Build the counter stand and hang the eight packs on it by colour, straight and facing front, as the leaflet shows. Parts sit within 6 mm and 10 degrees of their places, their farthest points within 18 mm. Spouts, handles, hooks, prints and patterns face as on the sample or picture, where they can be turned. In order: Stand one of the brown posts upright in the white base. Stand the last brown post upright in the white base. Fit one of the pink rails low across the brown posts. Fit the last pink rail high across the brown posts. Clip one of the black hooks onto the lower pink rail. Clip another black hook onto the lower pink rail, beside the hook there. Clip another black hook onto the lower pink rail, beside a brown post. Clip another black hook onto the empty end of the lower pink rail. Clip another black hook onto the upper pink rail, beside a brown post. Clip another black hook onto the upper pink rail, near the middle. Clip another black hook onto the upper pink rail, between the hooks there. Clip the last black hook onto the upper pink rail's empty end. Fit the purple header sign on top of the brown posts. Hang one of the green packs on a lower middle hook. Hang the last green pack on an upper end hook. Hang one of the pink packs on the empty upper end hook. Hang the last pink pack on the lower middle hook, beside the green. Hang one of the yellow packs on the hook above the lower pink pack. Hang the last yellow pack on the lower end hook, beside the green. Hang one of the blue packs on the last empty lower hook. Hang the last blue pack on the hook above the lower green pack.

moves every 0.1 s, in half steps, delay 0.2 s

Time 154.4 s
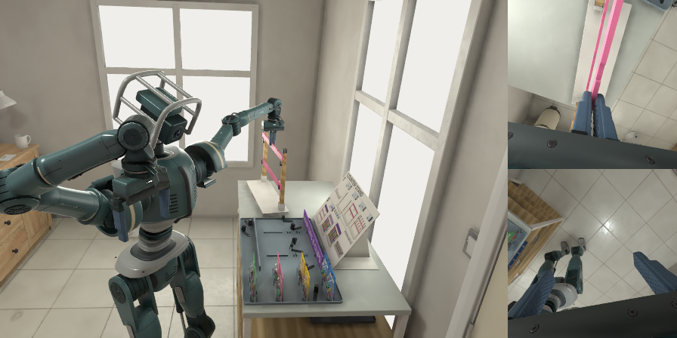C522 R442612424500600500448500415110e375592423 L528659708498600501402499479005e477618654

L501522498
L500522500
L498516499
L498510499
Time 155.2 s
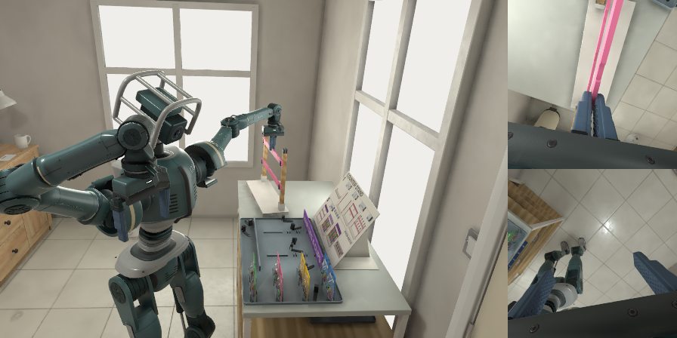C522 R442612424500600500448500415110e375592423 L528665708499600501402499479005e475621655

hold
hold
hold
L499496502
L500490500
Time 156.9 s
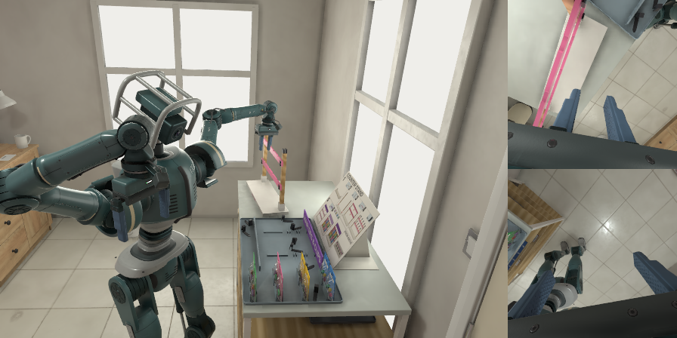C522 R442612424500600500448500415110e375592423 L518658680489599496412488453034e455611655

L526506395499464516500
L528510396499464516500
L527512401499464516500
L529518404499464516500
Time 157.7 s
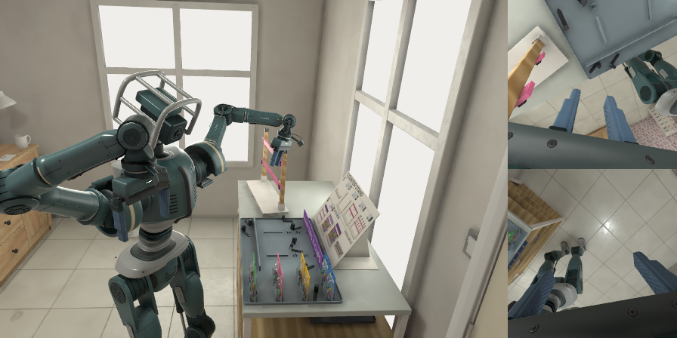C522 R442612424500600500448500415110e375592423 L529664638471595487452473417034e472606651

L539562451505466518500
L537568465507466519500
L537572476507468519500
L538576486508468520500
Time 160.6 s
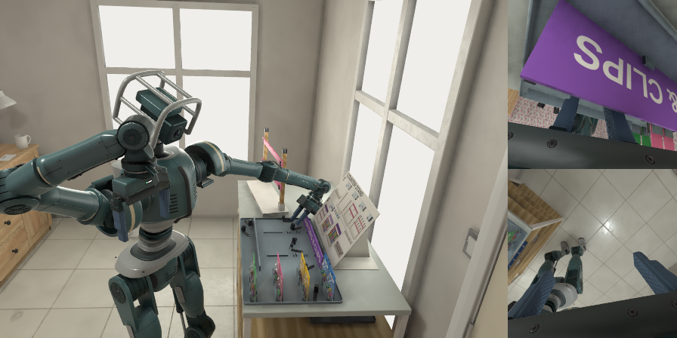C522 R442612424500600500448500415110e375592423 L553727623440575471545501411034e518661622

hold
L500502500
L500500500500498500466
L500500500
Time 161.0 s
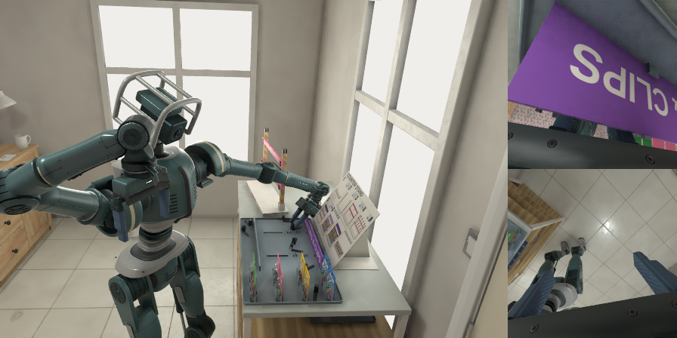C522 R442612424500600500448500415110e375592423 L553729623440575471545501411034e518662621

hold
hold
hold
hold
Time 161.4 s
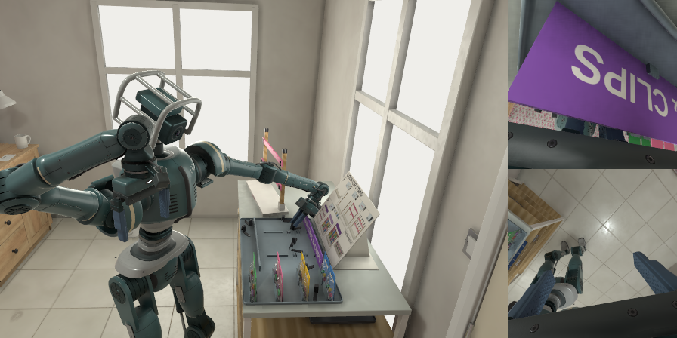C522 R442612424500600500448500415110e375592423 L553729623440575471545501411016e518662622

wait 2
L500492500
L500482500
L500472500503498499500
L498464499506492499500
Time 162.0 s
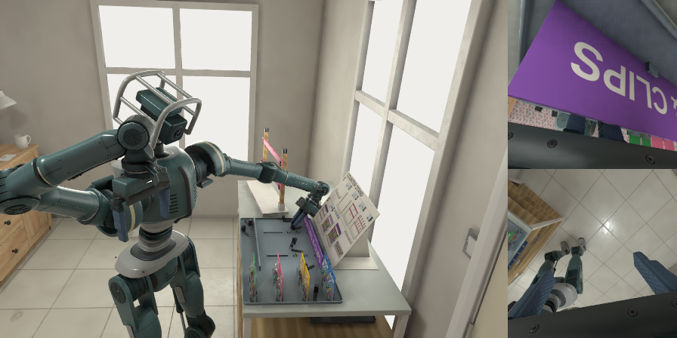C522 R442612424500600500448500415110e375592423 L553727623440575471545501411015e517661623

L497460501511484498500
L494464501517480497500
L494468498521474497500
L492472497521472497500
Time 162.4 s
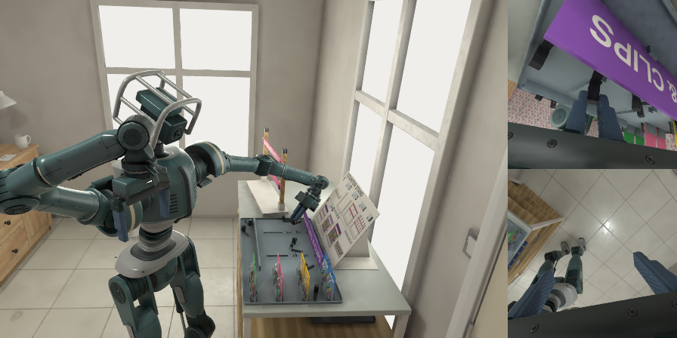C522 R442612424500600500448500415110e375592423 L552720623445578471554507416015e511654633

L492474497522470495500
L491474499522470495500
L489470498522468495500
L487470498520468494500
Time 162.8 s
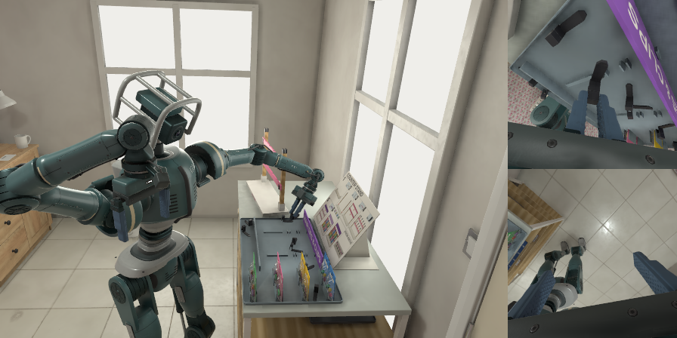C522 R442612424500600500448500415110e375592423 L550714623453585474571518432015e505644641

L487468498519468493500
L485468497518468495500
L484466499518466495500
L481464500518466495500
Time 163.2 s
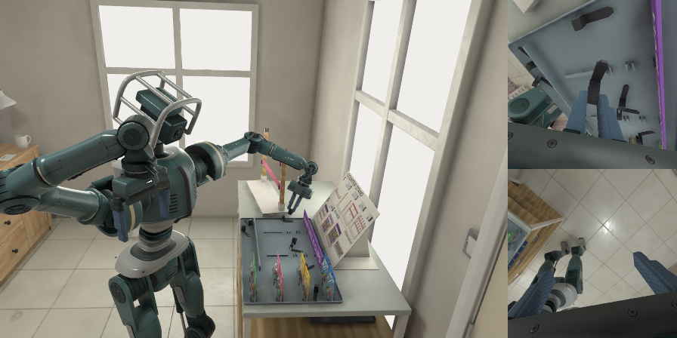C522 R442612424500600500448500415110e375592423 L548708622464590477586523453015e498632647

L481462500516466494500
L478462500514466493500e460446510
L477462502514466493500e456450509
L477462506514466493500e456448505
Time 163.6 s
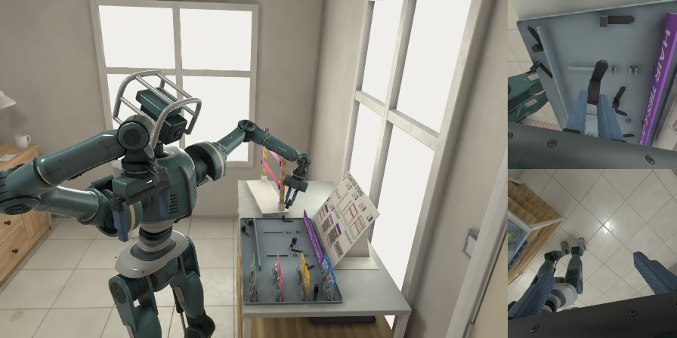C522 R442612424500600500448500415110e375592423 L543700622474595481595522479015e490619649

L478462512513466492500
L475462517510464492500
L474462521510464492500
L475464524511464490500
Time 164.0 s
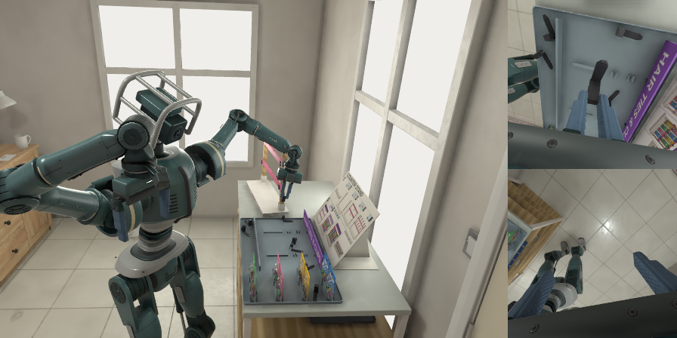C522 R442612424500600500448500415110e375592423 L538692624485598484598517507015e480607650

L474468528509466489500
L475472534507466490500
L478476545507464490500
L479480551507464490500
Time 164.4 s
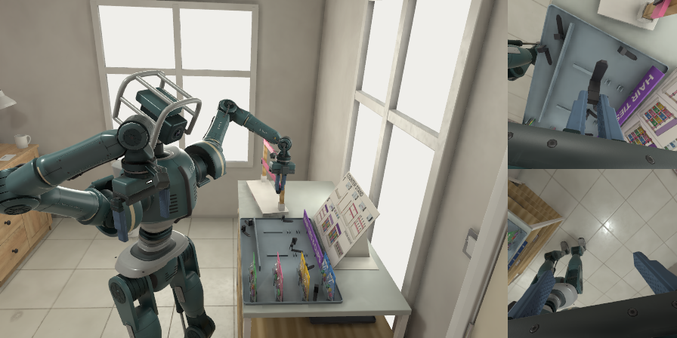C522 R442612424500600500448500415110e375592423 L533684630496599488594508533015e468597648

L481486554505464489500
L482488557505464489500e454488494
L481490562503464488500
L482492564503464488500
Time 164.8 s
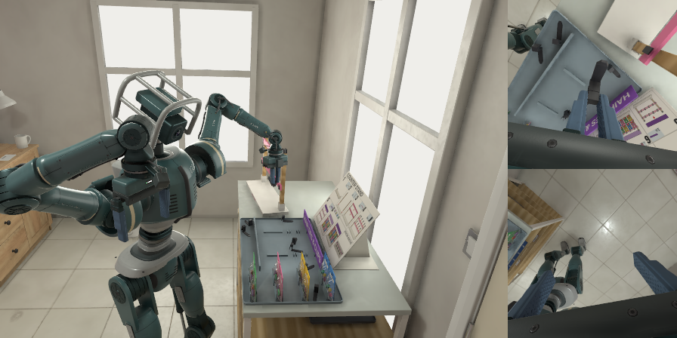C522 R442612424500600500448500415110e375592423 L529681642507600493582499557015e458592646

L483496566500464488500
L484498568500464488500
L486498569500466486500
L486498572500466486500
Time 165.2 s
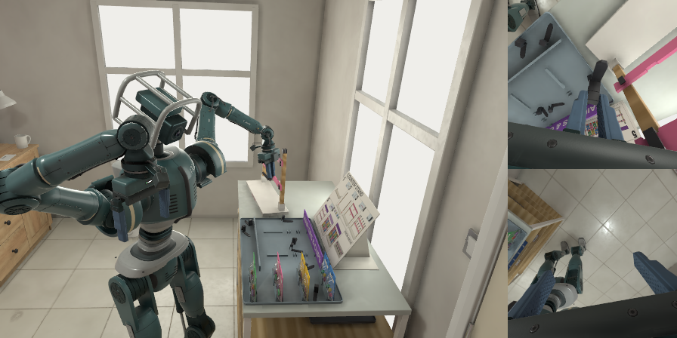C522 R442612424500600500448500415110e375592423 L525680656517598497564491577015e450591645

L486502572499464487500
L485504574497464486500
L484504576495466485500e471526512
L484504578495466485500
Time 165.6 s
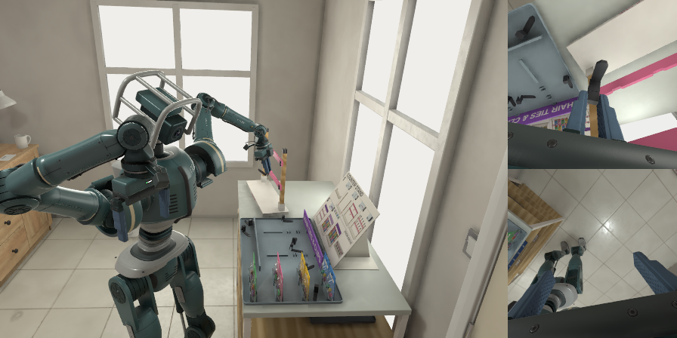C522 R442612424500600500448500415110e375592423 L522680671528596502541487590015e444593645

L484504578495466485500
L484506578494466484500
L485508581492466483500
L484510583492468483500
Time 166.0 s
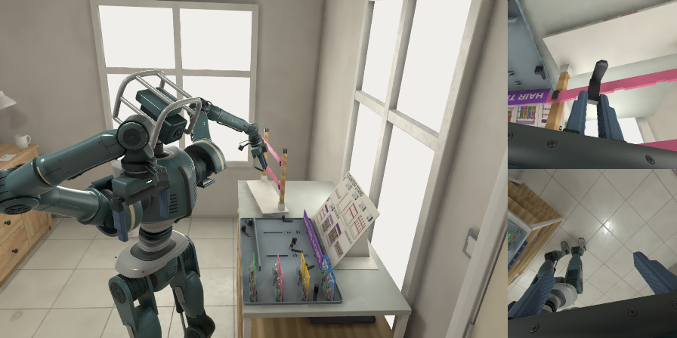C522 R442612424500600500448500415110e375592423 L518681688538592506515488598015e439599648

L486510584492468483500e486550517
L487510582492468483500
L497510574491472485500
L512510563493478488500
